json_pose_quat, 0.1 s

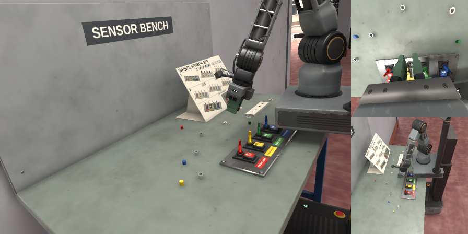R 318 224 142, 35 -3 -94, -7 -100 1, 17. Base. Camera 34 1015 435, 54 -77 -34, -84 -53 -13
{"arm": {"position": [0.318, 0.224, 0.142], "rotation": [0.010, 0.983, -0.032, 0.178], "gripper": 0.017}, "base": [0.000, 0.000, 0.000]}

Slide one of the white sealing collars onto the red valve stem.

{"arm": {"position": [0.298, 0.274, 0.134], "rotation": [0.015, 0.981, -0.049, 0.188], "gripper": 0.000}}
